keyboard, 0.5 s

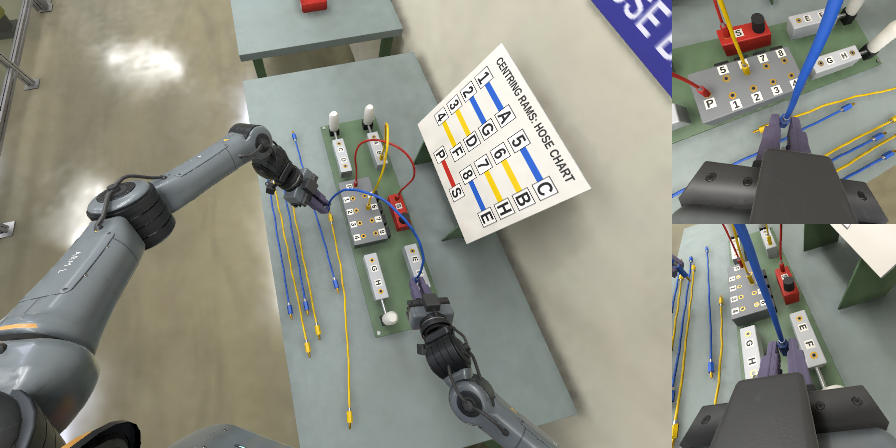R 211 774 133, -6 60 80, 100 -1 9, 14. L -36 780 357, 60 77 -22, -32 -2 -95, 14. Base. Camera 932, 0 93 36, 100 0 0

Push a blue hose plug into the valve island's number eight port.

R> d22 f34 w76 i4 e2 x14 L> d99 f23 s34 k1 q11 l4 x14
